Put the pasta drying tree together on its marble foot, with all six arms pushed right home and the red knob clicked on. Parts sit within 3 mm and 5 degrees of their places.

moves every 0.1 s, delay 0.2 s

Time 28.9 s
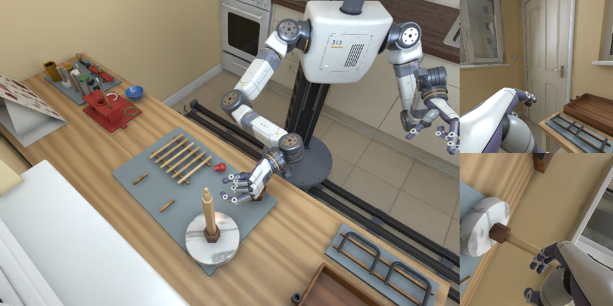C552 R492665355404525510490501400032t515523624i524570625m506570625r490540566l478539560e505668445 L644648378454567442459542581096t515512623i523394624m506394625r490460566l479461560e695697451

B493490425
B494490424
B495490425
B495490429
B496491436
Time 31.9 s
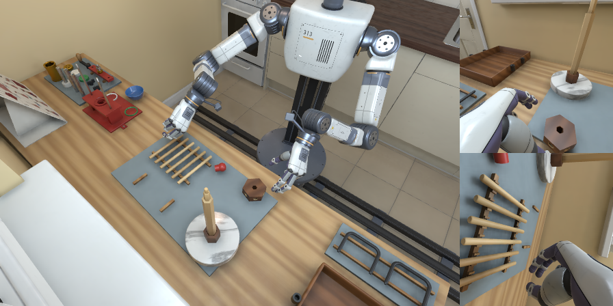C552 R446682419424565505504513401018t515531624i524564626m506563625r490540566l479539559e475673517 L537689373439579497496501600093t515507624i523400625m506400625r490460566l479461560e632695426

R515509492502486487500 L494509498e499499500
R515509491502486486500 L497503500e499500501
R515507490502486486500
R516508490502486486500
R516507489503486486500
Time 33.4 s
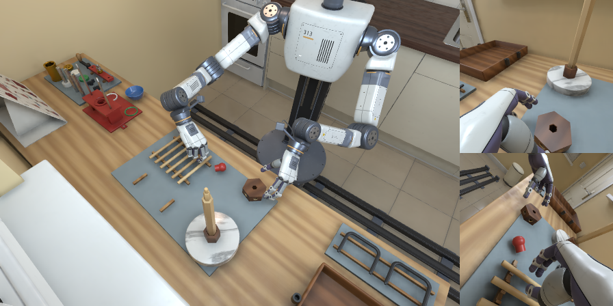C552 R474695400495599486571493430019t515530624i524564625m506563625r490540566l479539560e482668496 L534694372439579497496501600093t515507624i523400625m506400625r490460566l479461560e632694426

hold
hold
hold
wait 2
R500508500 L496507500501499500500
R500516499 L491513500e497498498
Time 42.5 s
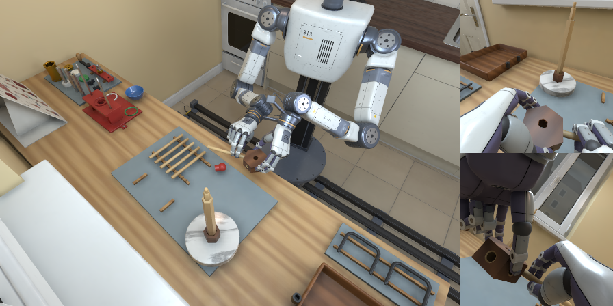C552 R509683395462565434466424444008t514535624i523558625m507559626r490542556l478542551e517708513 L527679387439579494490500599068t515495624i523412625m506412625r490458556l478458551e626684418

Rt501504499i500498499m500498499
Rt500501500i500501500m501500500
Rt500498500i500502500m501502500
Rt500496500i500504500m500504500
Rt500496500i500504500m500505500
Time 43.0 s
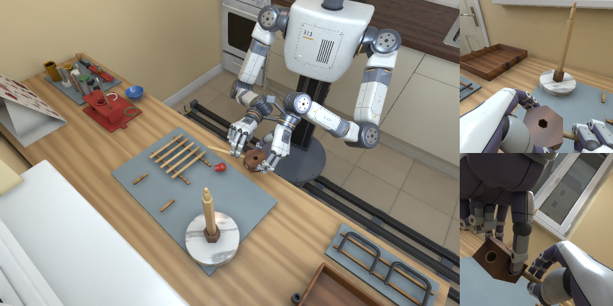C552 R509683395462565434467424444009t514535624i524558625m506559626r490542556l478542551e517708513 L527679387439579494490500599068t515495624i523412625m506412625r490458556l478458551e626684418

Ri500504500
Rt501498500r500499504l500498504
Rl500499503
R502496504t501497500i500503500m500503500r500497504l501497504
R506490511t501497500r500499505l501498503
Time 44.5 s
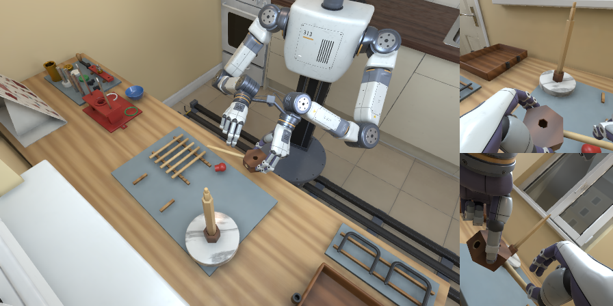C552 R503675402471578444490439421018t515531623i523565625m507564624r490541565l478539559e493694515 L527679387439579494490500599068t515495624i523412625m506412625r490458556l478458551e626684418

R473500497513486502500t500500501i500500501m500500501r500500501l501500501
R473501497513485502500t500503500i500498500m500498500r500501498l500501499
R472501497513485501500t500499501i500499500m499500500r500500501l500500501
R472503496512485501500m500501500
R473504496511485501500r500500502l500500502
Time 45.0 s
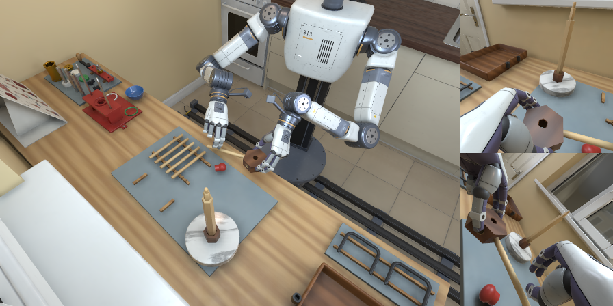C552 R490675401480588458514460409016t515532624i523563625m507563625r490541565l479539558e478676516 L527679387439579494490500599068t515495624i523412625m506412625r490458556l478458551e626684418

R473506497511484501500t500499500l500500501
R475508499511483500500
R476510500510483500500
R480513502509483499500
R483518505508482499500
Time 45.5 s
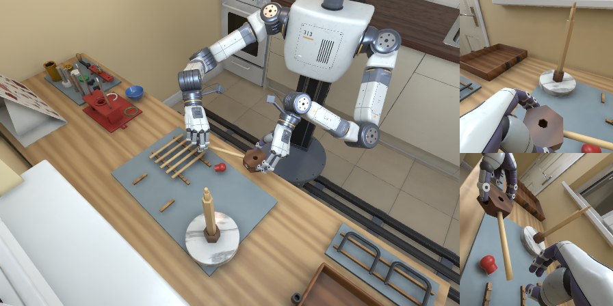C552 R474679400490596474543481412019t515530625i524563626m507564625r490541566l479539560e473663508 L527679387439579494490500599068t515495624i523412625m506412625r490458556l478458551e626684418

R488523508507482500500
R493528511506483500500
R498529510504486499500
R501527507502490499500
R502519504501494500500
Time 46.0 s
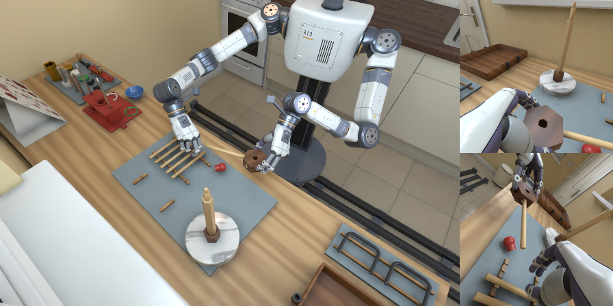C552 R468690404497599485568491427019t515530625i524563626m507564625r490541566l479539560e476662501 L527679387439579494490500599068t515495624i523412625m506412625r490458556l478458551e626684418

hold
hold
R500500500
hold
R500504499
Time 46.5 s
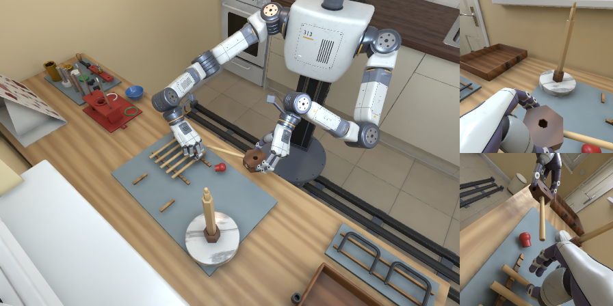C552 R468696406499599486573491432019t515530625i524563626m507564625r490541566l479539560e477664501 L527679387439579494490500599068t515495624i523412625m506412625r490458556l478458551e626684418

R500512498
R499517498501500500500 Lt501473498m501513499r500499500
R499518498
R500513498
hold
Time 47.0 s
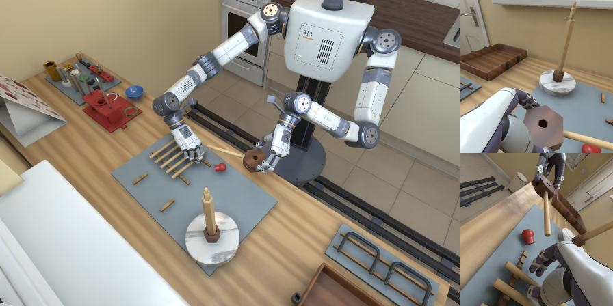C552 R468702405499599487573492432019t515530625i524563626m507564625r490541566l479539560e478665500 L527679387439579494490499599068t514495624i524412625m507412625r490457556l478458551e626684418

hold
Rt500506500i500495500m500495500
R499500500 Lt503472497i498514499
Ri500494500m500495500
Rt500505500i500494500m500495500
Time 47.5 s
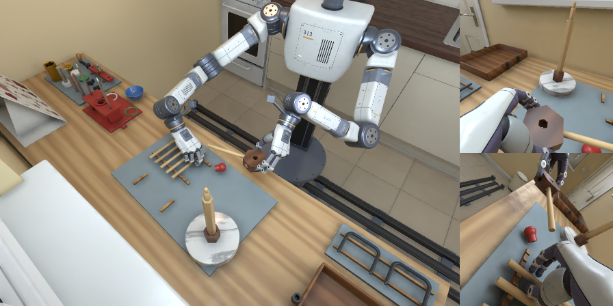C552 R468704405499599487573492432014t515533625i524561626m507562625r490541566l479539560e478666499 L527679387439579494490500599068t514496624i524412626m507412625r490457556l478458551e626684418

Rt500501500i500498500m499500500
Rt501506498i499497498m500499499r500500499l500500499
Rt501510497i499496498m500497498r500500497l501500497
Rt501509497
Rt501509497i499494498r500500497l501501497
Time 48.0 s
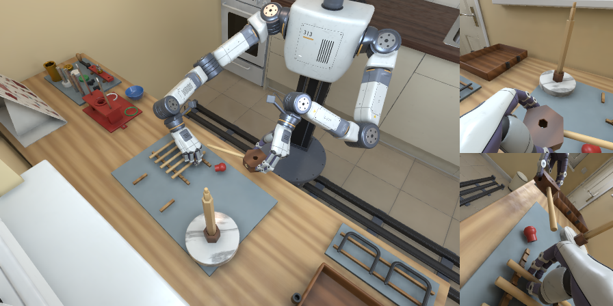C552 R468704405499599487573492432008t515536625i524559626m507559625r490541565l479539559e478666499 L527679387439579494490499599068t515495624i523412625m507412625r490457556l478458551e626684418

Rm499496498r500500497l501500497
hold
Rr500500497l500500498
hold
R500498500m500496499r500500497l500501498
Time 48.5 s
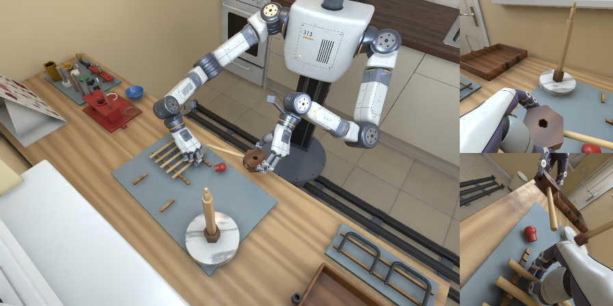C552 R468704405499599487573492432008t515536624i524558626m506559625r491540561l480539555e478666499 L527679387439579494490499599068t515495624i523412625m507412625r490457556l478458551e626684418

R500490500
R501481498499501499500
R505477488498503496500r499501499l500501499
R511478476497505492500
R521484465495507488500
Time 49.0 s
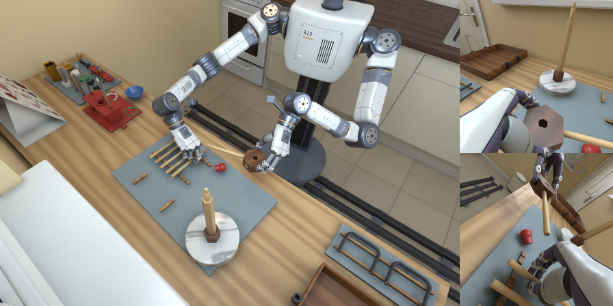C552 R468699404500599486572490431008t515536624i524558625m506559625r491540558l479540552e478665499 L527679387439579494490500599068t515495624i523412625m507412625r490457556l478458551e626684418

R531488461493508487500r500502499e513501481
R538488464491508488500
R541485469490507490500
R540482472490506492500 Lm499514498
R538480472489505494500
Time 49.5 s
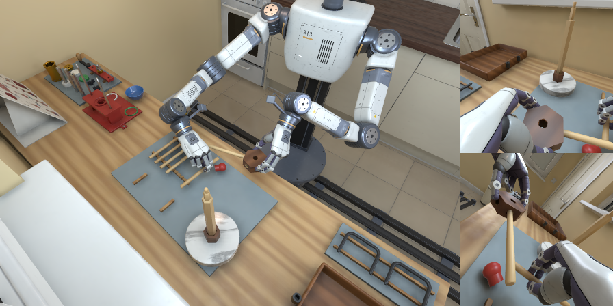C552 R483690385517595473559468425008t515536624i524558625m506559625r490543557l479541552e483664490 L527679387439579494490499599068t515495624i523412625m507412625r490457556l478458551e626684418

R531482474490504495500
R524486479492503497500
R516493488495502499500
R511499496496500499500
R505502500498500500500
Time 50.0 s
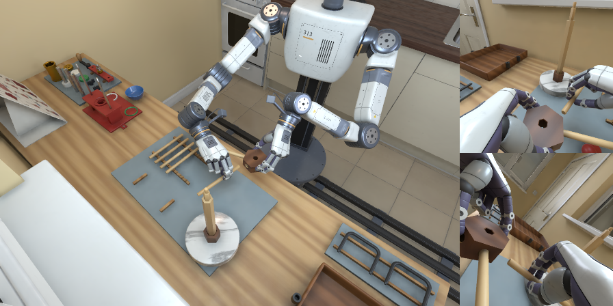C552 R500681372523587457550452428008t515536624i524558625m506559625r490543557l479541552e490669486 L527679387439579494490499599068t515495624i523412625m506412625r490457556l478458551e626684418

hold
R500500500500500500500
hold
hold
R502499503499501502500
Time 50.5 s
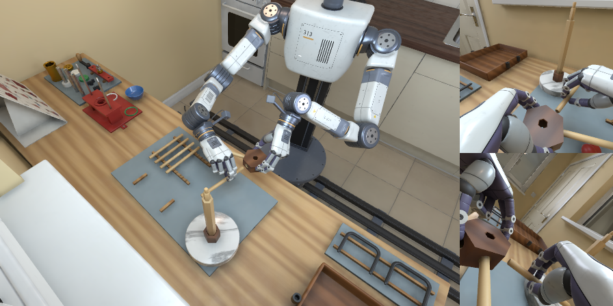C552 R502682371523586455550450429008t515536624i524558625m506559625r490543557l479541552e491671486 L527679387439579494490499599068t515495624i523412625m506412625r490457556l478458551e626684418

R506498505498503503500
R507499506
R508499506499501501500
R507500505
R507500505
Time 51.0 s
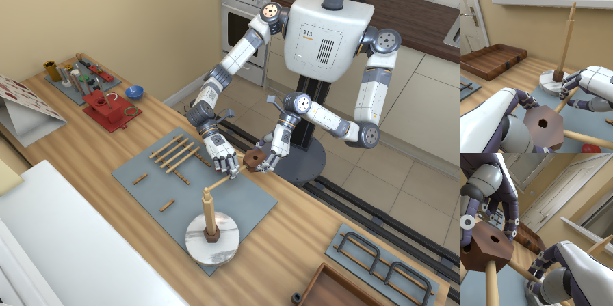C552 R504681373519586453549450429008t515536624i524558625m506559625r490543557l479541552e490673489 L527679387439579494490500599068t515495624i523412625m506412625r490457556l478458551e626684418

R507500505
R508500506
R509500506
R508500506
R505500504
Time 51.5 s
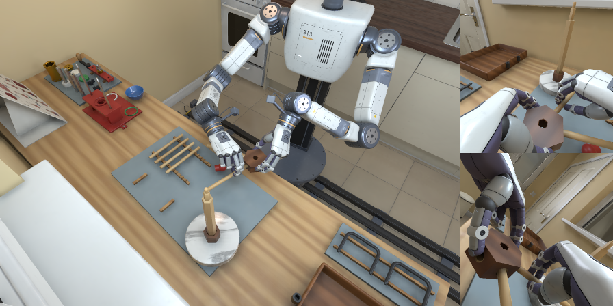C552 R508681376519586453549450429008t515536624i524558625m506558625r490543557l479541552e489675492 L527679387439579494490499599068t515495624i523412625m506412625r490457556l478458551e626684418

hold
R500500500501500499500
R499501499502500497500
R499501499502500496500
R498501499502500497500
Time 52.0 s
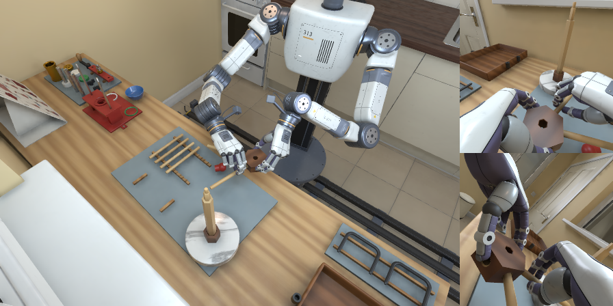C552 R509682377520586454548450428008t515536624i524558625m506559625r490543557l479541552e489676493 L527679387439579494490499599068t515496624i523412625m506412625r490457556l478458551e626684418

hold
Rt500508497
Lt501472497i500514499
hold
R500501500t500507499i499496499m500497499
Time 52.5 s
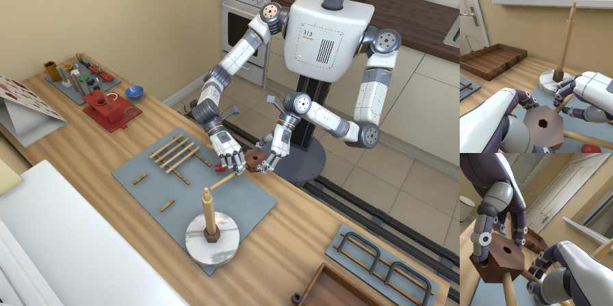C552 R509682377523587455547450427008t515535624i524558625m506558625r490543557l479541552e489676492 L527679387439579494490499599068t515495624i523412625m506412625r490457556l478458551e626684418

Rt500502500i500499500m500499500
Rt500499500i500501500m500501500
Rt500497500i500503500m500503500
Rt500495500i500505500m500505500
Rt500495500i500505500m500505500r500499502l500498502
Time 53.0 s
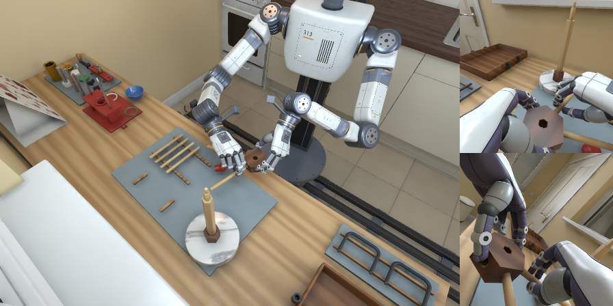C552 R509682377523587455547450427010t515534625i524559626m506559625r490543557l479541552e489676492 L527679387439579494490499599068t515495624i524412625m506412625r490457556l478458551e626684418

Rt500497500m500503500r500498506l500498505
Rl500499505
R500498501t500497500i500503500m500503500
R498491504r500500502e494495503
R496484509m500502500r500500502l500500502e490493506
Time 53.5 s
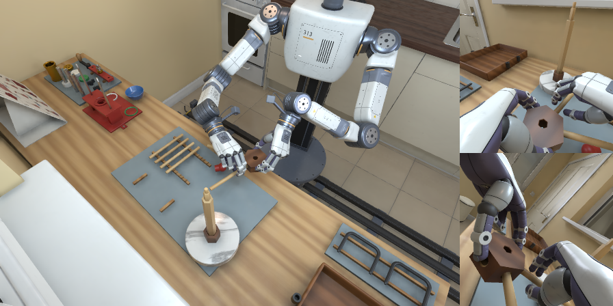C552 R509682377523587455547450427020t515529625i524564626m506564625r490541562l478539556e489676492 L527679387439579494490499599068t515495624i524412625m506412625r490457556l478458551e626684418

R494479516r500500502
R493479522t501503500i500498500m500499500r500499503l501500502
R491480532t501507499i500496499m500497499r500500501l501500500
R491482541t500501500i500499500m500499500r500500501l501500501
R491482546t500499500i500499500m500498500
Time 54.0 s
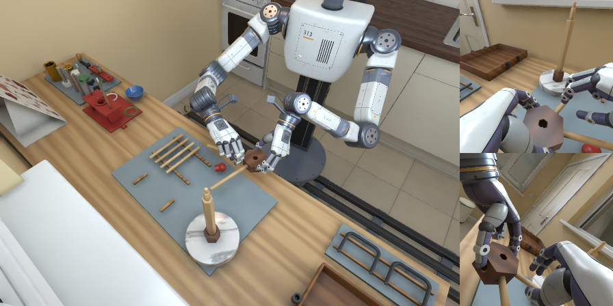C552 R506673384522586455547450427023t515528625i524566626m506566625r490540565l479539559e484673497 L527679387439579494490499599068t515495624i524412625m506412625r490457556l478458551e626684418

R491481545t500498500 L500497501
R492482542m500499500 L500489500
R493484538 L499478498e493487492
R494488530 L497465495e492473483
R496492521 L494456492e492460476
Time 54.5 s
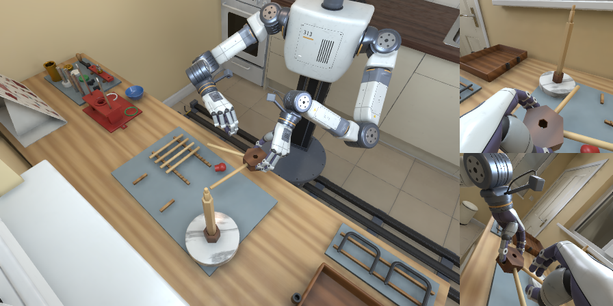C552 R502663407522586455547450427020t515529624i524564626m506564625r490540566l479539560e475672515 L527677387439579494490499600068t515495624i524412625m506412625r490457556l478458551e625683418

R498496510 L493451490e490455477
L492449488e490453480
L491449488e490451483
R500500500 L491449488499500501500e493449485
L491448488e491452490
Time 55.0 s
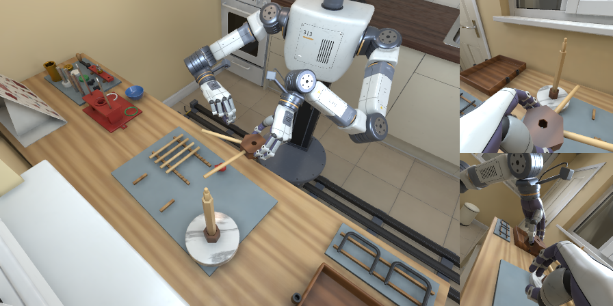C552 R501661415523587455547450427020t515529624i524564626m506564625r490540566l479539560e473671523 L523653382439579494490499599068t515495624i524412625m506412625r490457556l478458551e620664408

L491449488e487459496
L490452489t503472498
L490456489
L492466490
L494477493
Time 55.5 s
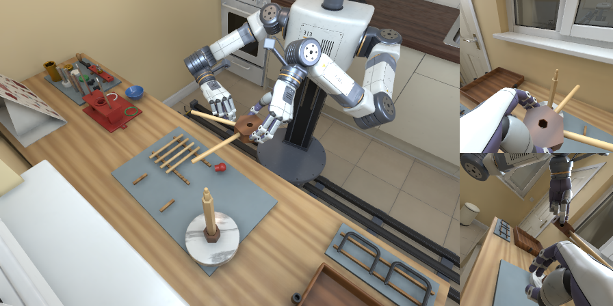C552 R501661415523587455547450427020t515529624i524564626m506564625r490540566l479539560e473671523 L518624375438578494490500599068t515496624i524412625m506412625r490457556l478458551e612637404

L497488497
hold
L501500500500500501500
hold
hold
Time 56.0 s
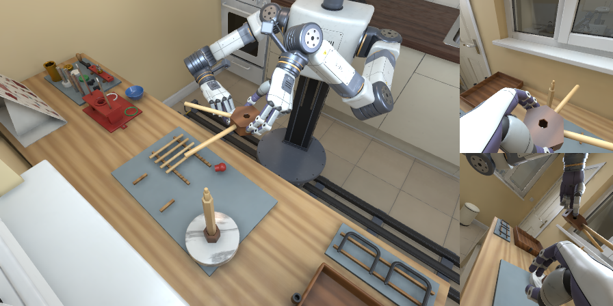C552 R501660415523587455547450427020t515529624i524564626m506564625r490540566l479539560e473671523 L516618373438578494490500599068t516496625i524412625m506412625r490457556l478458551e609632405

L501500499
L502500499 B500500499
L504499498 B500499497
L506499497500499500500 B500499496
L507500496 B500499494
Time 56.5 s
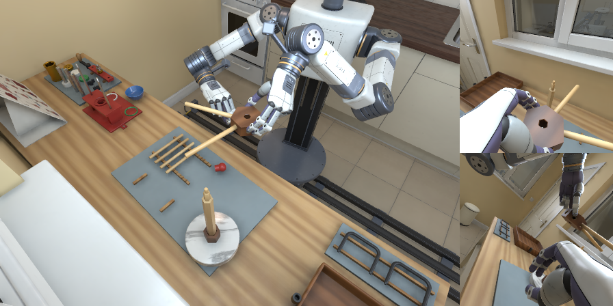C552 R500661415523587455547450427020t515529624i524564626m506564625r490540566l479539560e473671523 L516618373438578494490500600068t516496625i524412625m506412625r490457556l478458551e610633405

L509500495500498500500 B500499493
L511500493500498500500 B500498491
L513500493500498500500 B499498490
L514500492500498500500 B499497489
L516499492500497500500t501472497 B500497487
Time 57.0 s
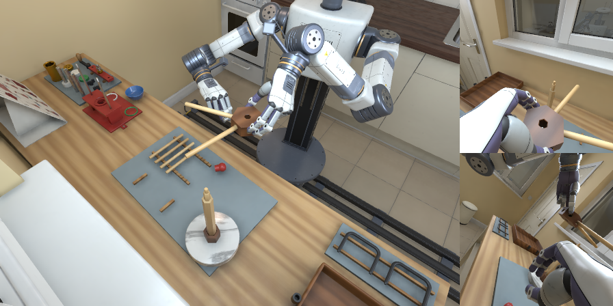C552 R497661418521587455545450426020t515529624i524564626m506564625r490540566l479539560e472671527 L516618373438578494490500599068t516496625i524412625m506412625r490457556l478458551e609633404

L518499490500497500500e516500494 B500497486
L519500489500497500500 B499497485
L522499488500497500500 B499496484
L523499489500496500500 B500496482
L523500487500496500500 B500496481
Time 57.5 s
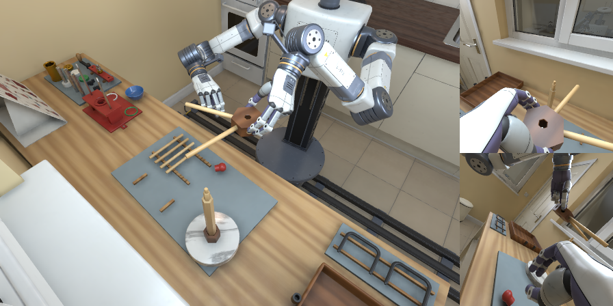C552 R491661425519587454541450424020t515529624i524564626m506564625r490540566l479539560e471671534 L517618373438578494490500599068t515496624i524412625m506412625r490457556l478458551e609634402

L524501486500496500500 B500496481
L527500486500496500500 B500495480
L529499485500496500500 B499495479
L529499485500495500500 B499495478
L530499485500495500500e524502493 B500495477
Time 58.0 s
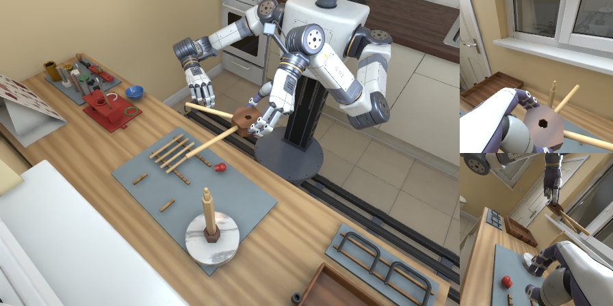C552 R482661434516587452536450421020t515529624i524564626m506564625r490540566l479539560e470671545 L517618373438578494490500599068t515496624i524412625m506412625r490457556l478458551e607636400

L530500484500495500500 B500495476
L531500484500495500500 B500495476
L532500485500495500500 B501494475
L533500484500495500500 B501494475
L532500483500495500500 B500494475
